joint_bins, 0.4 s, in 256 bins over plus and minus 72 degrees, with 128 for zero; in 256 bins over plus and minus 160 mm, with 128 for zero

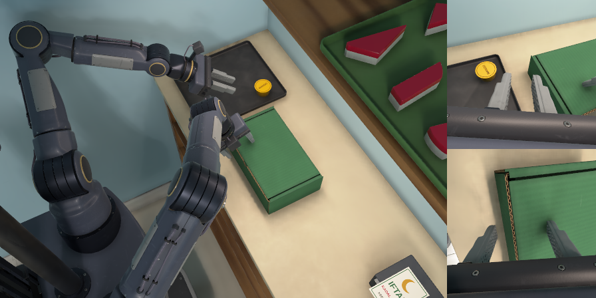R joints -35 64 16 73 126 -55 -16, 513 163 81, 35 1 -94, 94 1 35, 69. L joints 77 45 73 108 -60 14 170, 564 315 160, 77 -35 -53, -42 -91 0, 28. Torso joints 522. Base. Camera 230 -465 1194, 18 49 -85, 90 -44 -6

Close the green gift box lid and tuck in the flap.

128 127 128 129 128 128 128 158 128 128 128 128 128 128 128 65 128 128 128 128
